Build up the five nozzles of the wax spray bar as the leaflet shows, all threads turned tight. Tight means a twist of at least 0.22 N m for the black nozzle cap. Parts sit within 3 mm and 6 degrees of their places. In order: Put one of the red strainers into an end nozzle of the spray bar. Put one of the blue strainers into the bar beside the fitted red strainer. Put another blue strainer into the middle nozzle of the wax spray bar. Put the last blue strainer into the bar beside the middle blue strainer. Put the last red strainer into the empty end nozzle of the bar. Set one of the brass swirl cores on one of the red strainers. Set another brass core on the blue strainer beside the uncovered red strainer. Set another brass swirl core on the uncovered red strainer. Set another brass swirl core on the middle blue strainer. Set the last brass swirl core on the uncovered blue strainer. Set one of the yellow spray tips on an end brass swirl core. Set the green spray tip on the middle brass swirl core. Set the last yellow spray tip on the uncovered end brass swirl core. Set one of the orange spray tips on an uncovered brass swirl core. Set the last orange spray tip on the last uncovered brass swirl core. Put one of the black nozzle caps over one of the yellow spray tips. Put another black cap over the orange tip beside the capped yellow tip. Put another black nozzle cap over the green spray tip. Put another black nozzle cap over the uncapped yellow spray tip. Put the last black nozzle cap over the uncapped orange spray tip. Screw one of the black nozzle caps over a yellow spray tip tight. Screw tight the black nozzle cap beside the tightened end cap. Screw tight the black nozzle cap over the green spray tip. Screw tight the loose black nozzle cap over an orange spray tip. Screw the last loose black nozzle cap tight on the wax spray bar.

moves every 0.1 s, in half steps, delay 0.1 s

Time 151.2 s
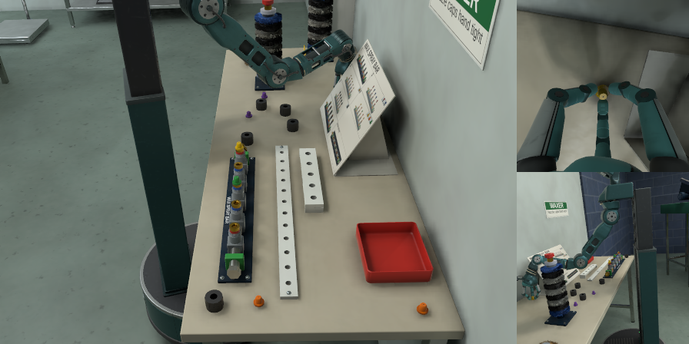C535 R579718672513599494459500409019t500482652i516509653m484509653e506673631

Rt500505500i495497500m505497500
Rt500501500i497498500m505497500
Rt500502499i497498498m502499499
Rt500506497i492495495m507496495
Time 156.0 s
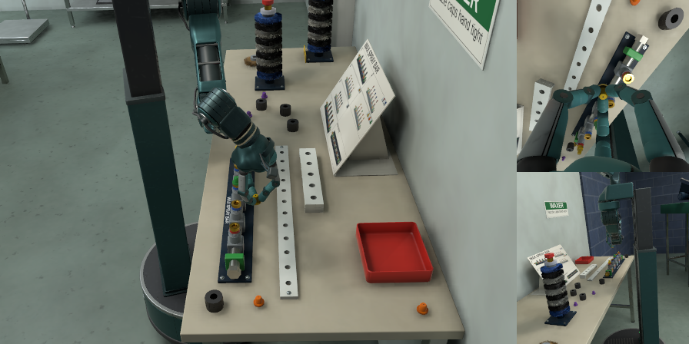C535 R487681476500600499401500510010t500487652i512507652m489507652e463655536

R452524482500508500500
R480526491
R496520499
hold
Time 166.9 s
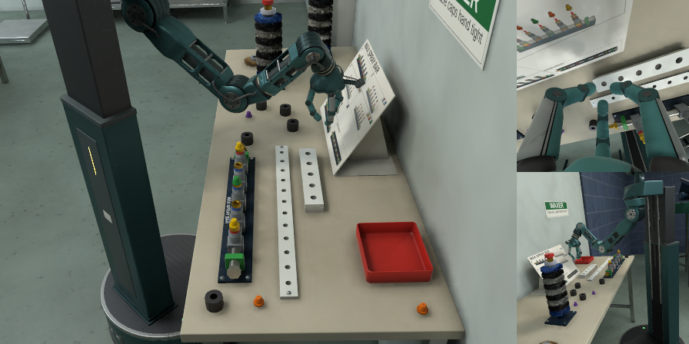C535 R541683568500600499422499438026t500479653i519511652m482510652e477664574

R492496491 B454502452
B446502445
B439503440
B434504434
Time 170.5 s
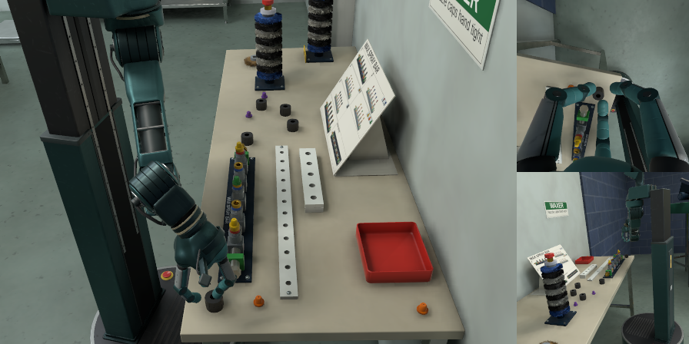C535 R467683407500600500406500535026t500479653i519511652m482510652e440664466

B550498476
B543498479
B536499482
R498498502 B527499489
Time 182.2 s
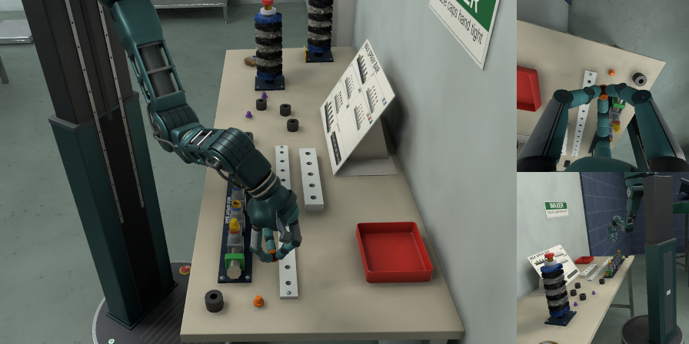C535 R500679430500600500404500528010t500488652i512507652m488507652e448640488

R501498504i484494491m516494491 B499501562
Ri484494491m516494491 B499501569
Ri484494491m516494491 B500501575
Ri484494491m516494491 B500501580
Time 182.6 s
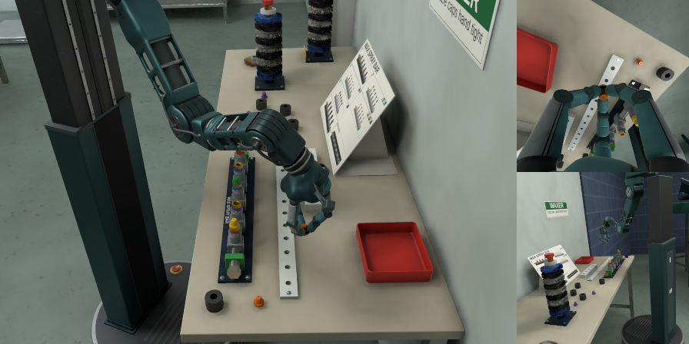C535 R518679450500600500401500510010t500488652i512507652m488507652e456640497

Ri484495491m516494491 B499501583
R500498502i484495491m516494491 B499501584
R498498502i484495491m516494491 B499501584
Ri484495491m516494491 B499501581
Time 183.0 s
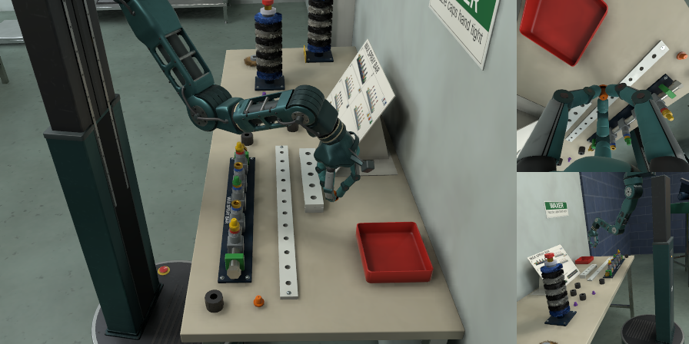C535 R537679479500600500401500487010t500488652i512507652m488507652e465640510

Ri484495491m516494491 B499501577
Ri484495491m516494491 B499501571
Ri484495491m516494491 B499501564
Ri484495491m516494490 B499501555
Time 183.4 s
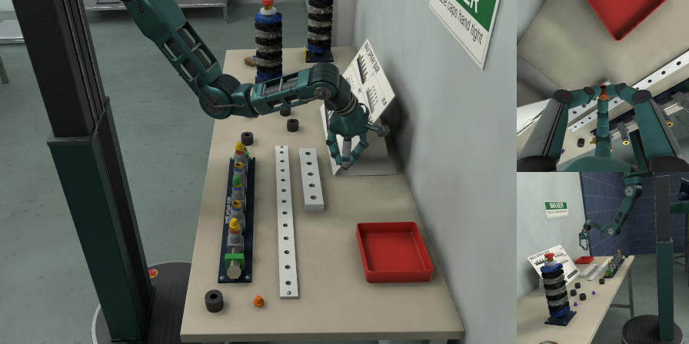C535 R547679509500600500406500466010t500488652i512507652m488507652e471640524

Ri484495491m516494490 B499501546
R500500498i484495491m516494490 B500501535
R499500496i484495491m516493491 B500501524
Ri484495491m516493491 B500501512
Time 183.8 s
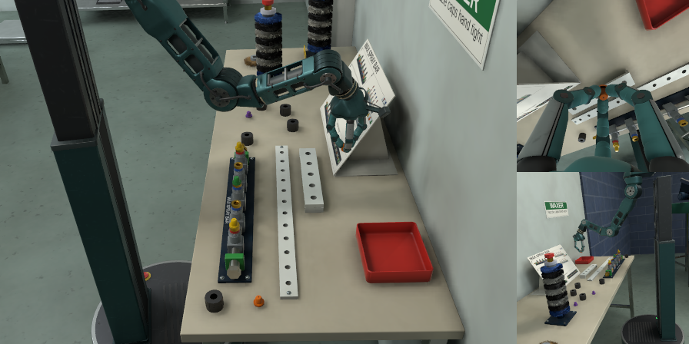C535 R550679527500600500411500454010t500488652i512507652m488507652e473640533

R501500496i484495491m516493491
Ri484495491m517493491
R500498498i484495491m517493491
Ri484495491m517493491
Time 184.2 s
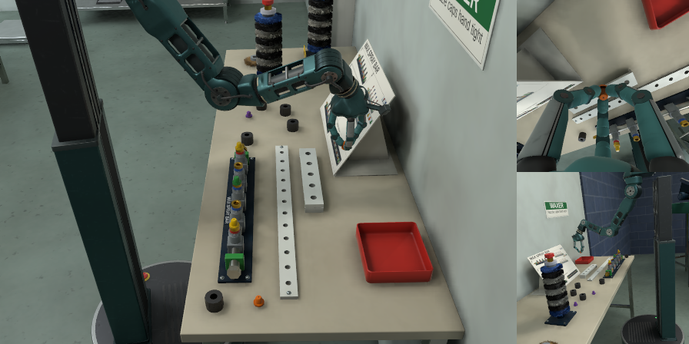C535 R550679528500600500411500453010t500488652i512507652m488507652e473640535

Ri484495491m517493490
Ri484495491m517493490
Rt500507497i484495491m517494491
Ri484495491m517494491
Ri484495491m517493490
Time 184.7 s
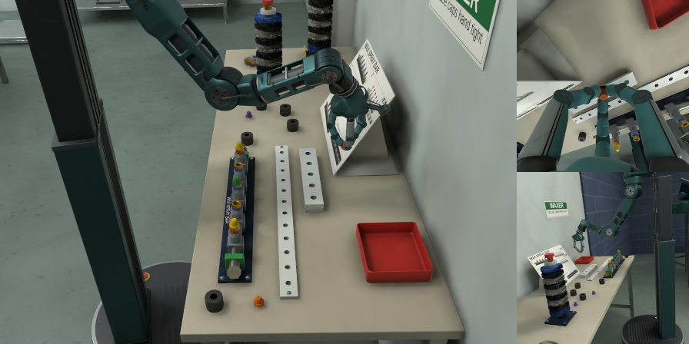C535 R550679528500600500411500454010t500488652i512507652m488507652e473640534

Ri484495491m517493490
R496500501i484495491m517493490 B500500500
R482500503i484495491m517494490
R462500504i484495491m517494490
R430498506500498500500i484495491m517494491
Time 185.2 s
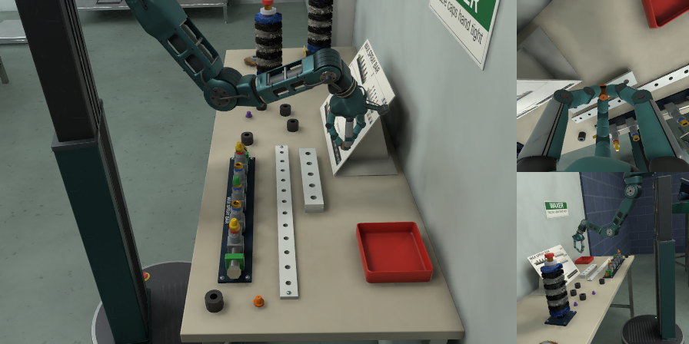C535 R549679528500600500411500453010t500487652i512507652m488507652e472641535

R402498509i483495491m516494491
R380498510i483495491m516494491
R372500512500498502500i483495491m517494491
R368500512i483495491m517494490
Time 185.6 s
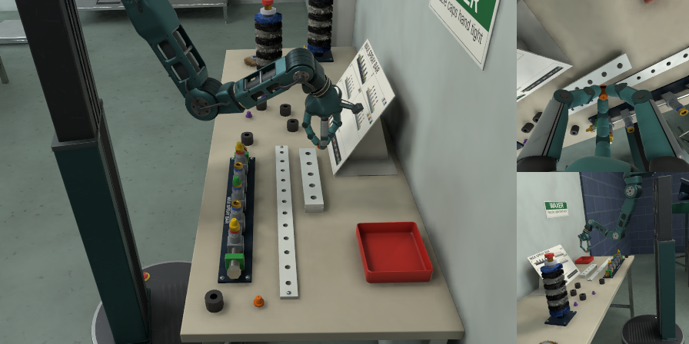C535 R531678530501600500412501453010t500487652i512507652m488507652e457649537

R368500512500496502500i483495491m517494491
R368500512i483495491m517494491
R370504512i483495491m517494491
R376508513500498502500i483495491m517494490
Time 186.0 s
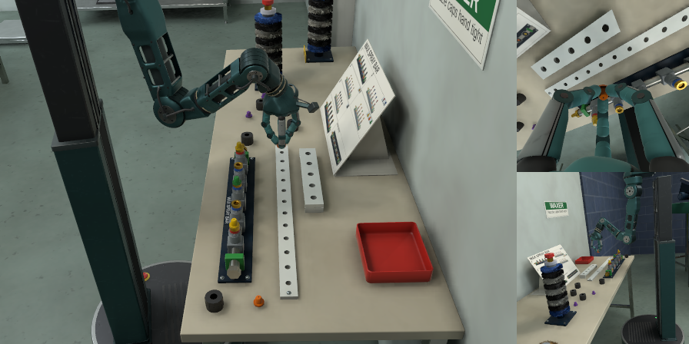C535 R504678532501600500413501451010t500487652i512507652m488507652e435655542

R390516511i483495491m517494490
R418526508500498502500i483495491m517494491
R446534505i483495491m517494491
R474532502i483495491m517494491
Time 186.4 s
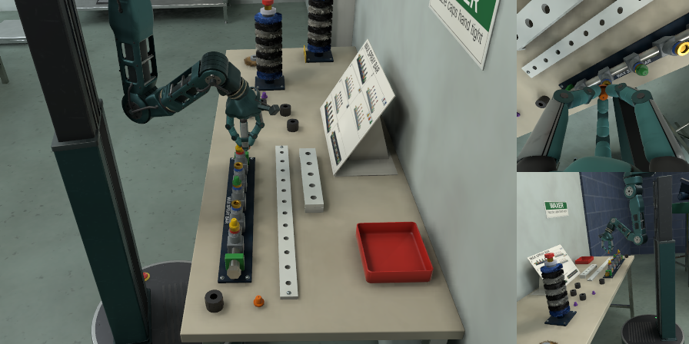C535 R482681535501600500413501450010t500487652i512507652m488507652e414656551

R492524499i483495491m517494490
R500512500i483495491m517494490
Ri483495491m517494490
Ri483495491m517494491
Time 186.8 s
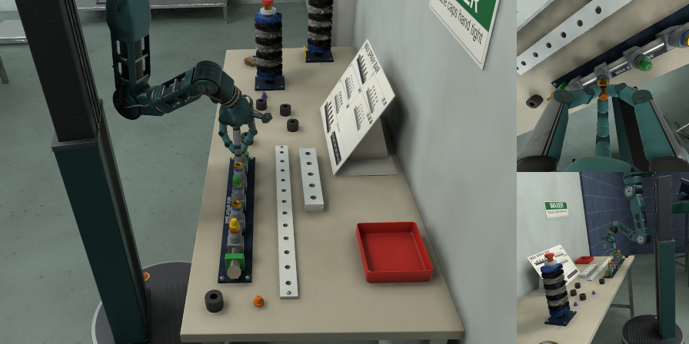C535 R479686535500600500414500450010t500487652i512507652m488507652e409655554

R500500500i483495491m517494491
Ri483495491m517494491
Ri483495491m517494490
Ri483495491m517494490
Ri483495491m517494490
R500502500i483495491m517494491
R498506500i483495491m517494491
R494508501i483495491m517494491
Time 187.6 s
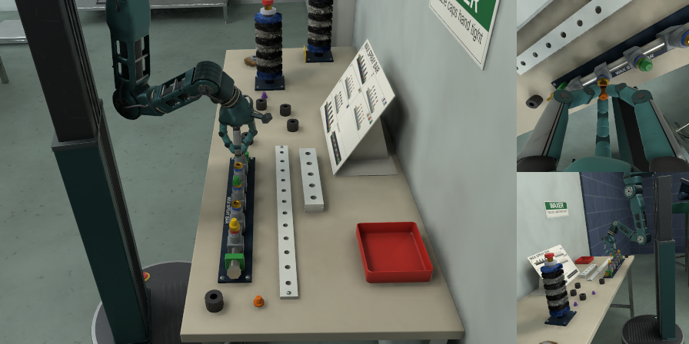C535 R479686535500600500414500450010t500487652i512507652m488507652e409655554

R494510501i483495491m517494490
R496510501i483495491m517494490
R498512500i483495491m517494490
R500512500i483495491m517494491
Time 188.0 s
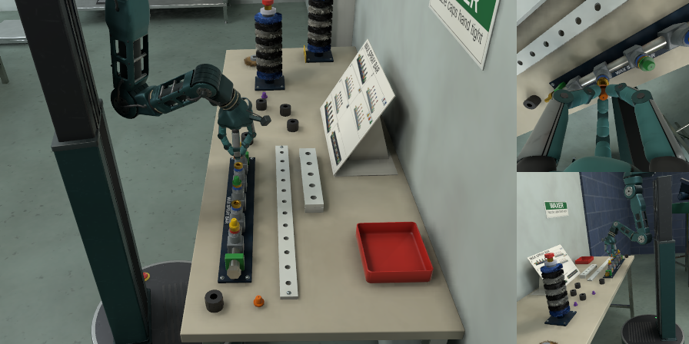C535 R478688535500600500414500450010t500487652i512507652m488507652e408654555

R500512500i483495491m517494491
R500512500i483495491m517494491
R500512500i483495491m517494490
R500512500i483495491m517494490
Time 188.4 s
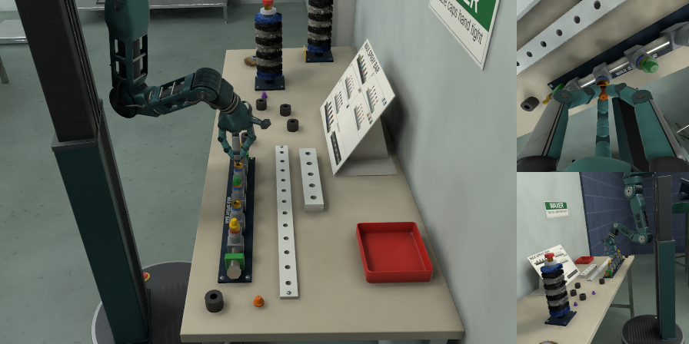C535 R478691535500600500414500450010t500487652i512507652m488507652e407654555

R500512500i483495491m517494490
R500512500i483495491m517494491
R500512500i483495491m517494491
R500508500t500506497i483495491m517494491
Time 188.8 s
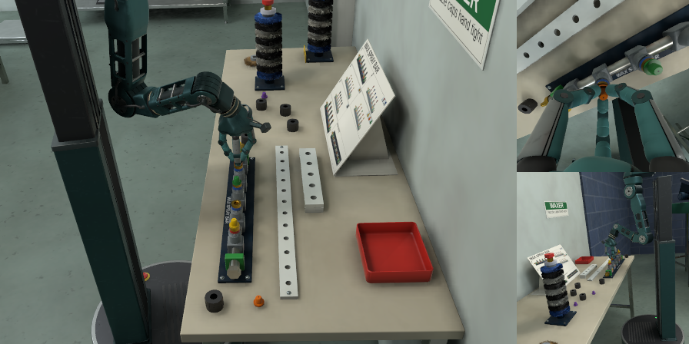C535 R478693535500600500414500450010t500487652i512507652m488507652e406654556

Ri483495491m517494490
Ri483496491m517494491
Ri483496491m517494491
Ri486496493m514495493
R500502500500496500500t500502499i494498497m506498497
R500502500500492500500t500499500i501500500m499500500
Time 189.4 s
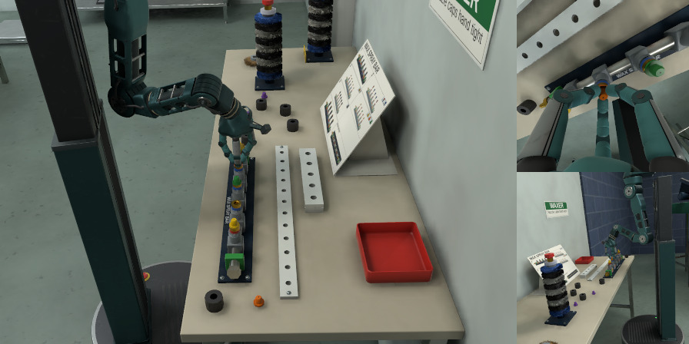C535 R478694535500600500414500450011t500487652i512507652m488507652e406654556

Rt500499500
Rt500498500i502501500m498501500
Rt500498500i502501500m498501500
R502500500t500495500i504503500m496502500
